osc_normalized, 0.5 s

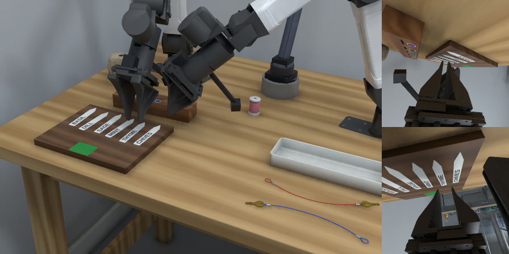R 427 -152 56, 59 14 -79, -19 98 3, 27. L 355 -101 58, 32 -66 -68, 88 48 -5, 10. Camera 1145 485 556, -73 -49 -48, -57 82 2

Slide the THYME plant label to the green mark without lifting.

[0.013, -0.007, -0.087, -0.029, 0.041, -0.022, 0.28, 0.022, -0.017, -0.079, 0.042, -0.038, -0.075, 0.72]
